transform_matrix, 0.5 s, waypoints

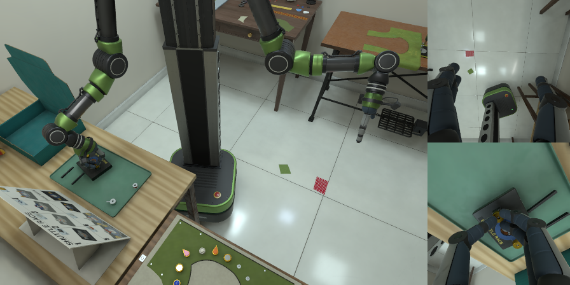R 385 -371 63, 0 -1 -100, 48 -88 0, 3, tips 0 -11 143, 12 10 146, -12 8 147. L 246 722 266, 7 15 -99, 89 -45 0, 126, tips 0 75 145, 12 -74 147, -12 -74 147. Base. Camera 1026 268 1022, -64 -10 -76, -13 99 -3
right matrix: 0.876 0.482 -0.004 0.385 0.482 -0.876 -0.005 -0.371 -0.006 0.002 -1.000 0.063; gripper: 0.003; thumb: 0.000 -0.011 0.143; index: 0.012 0.010 0.146; middle: -0.012 0.008 0.147
left matrix: 0.441 0.895 0.072 0.246 0.882 -0.447 0.147 0.722 0.164 -0.001 -0.987 0.266; gripper: 0.126; thumb: 0.000 0.075 0.145; index: 0.012 -0.074 0.147; middle: -0.012 -0.074 0.147
base: 0.000 0.000 0.000

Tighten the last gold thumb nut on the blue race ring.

right matrix: 1.000 0.011 -0.001 0.387 0.011 -1.000 -0.004 -0.370 -0.001 0.004 -1.000 0.062; gripper: 0.000; thumb: 0.000 0.006 0.135; index: 0.012 -0.006 0.139; middle: -0.012 -0.008 0.138
left matrix: 0.441 0.894 0.072 0.247 0.882 -0.447 0.148 0.723 0.164 -0.002 -0.986 0.266
base: 0.000 0.000 0.001
